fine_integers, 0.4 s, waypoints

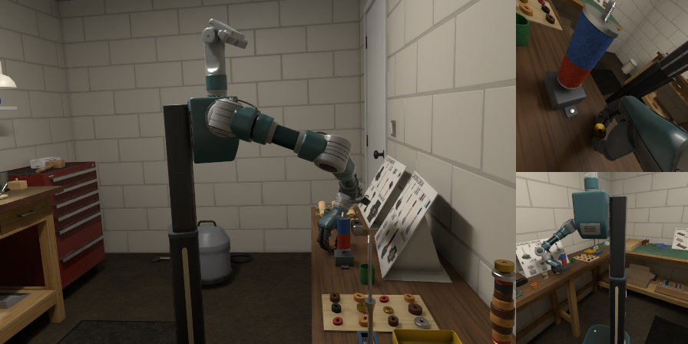R 424 -99 21, 1 0 -100, -96 -27 -1, 22, tips 15 28 124, 24 65 126, 6 66 125, -10 40 63, -21 39 57. Base. Camera -111 -1448 515, 20 97 -14, 98 -21 -5
42420,-9876,2114,-24953,18953,-69,2230,1527,2840,12401,2385,6513,12551,635,6628,12498,-988,4002,6310,-2122,3899,5657,0,0,0

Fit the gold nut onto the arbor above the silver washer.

42401,-10154,9831,-25348,18375,-40,735,1617,4055,12115,2285,5895,12338,635,6064,12293,-986,4006,5963,-2045,3995,5381,-1,-1,-3
